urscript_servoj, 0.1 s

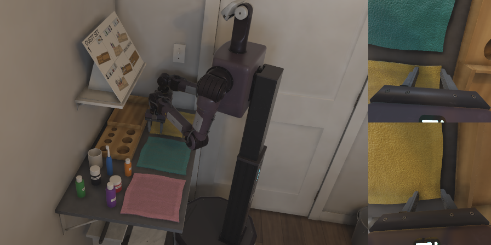R joints 10 -2 -3 86 -11 -96 86, 506 -183 16, 1 0 -100, 95 31 1, 56. L joints 6 -3 -30 90 4 -97 -46, 437 23 18, 0 0 -100, 95 31 0, 55. Torso joints 836. Base. Camera -305 1380 1160, 32 -76 -57, -90 -43 7
servoj([0.1830, -0.0296, -0.0452, 1.4996, -0.1960, -1.6761, 1.5015]) # right
rq_move(126) # right
servoj([0.1115, -0.0526, -0.5222, 1.5787, 0.0718, -1.6983, -0.8059]) # left
rq_move(127) # left
set_torso([0.836])
set_base([0.000, 0.000, 0.0000])

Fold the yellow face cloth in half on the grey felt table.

servoj([0.1833, -0.0287, -0.0452, 1.4922, -0.1955, -1.6693, 1.5011]) # right
servoj([0.1115, -0.0532, -0.5218, 1.5741, 0.0715, -1.6938, -0.8059]) # left
set_base([0.000, 0.000, -0.0001])
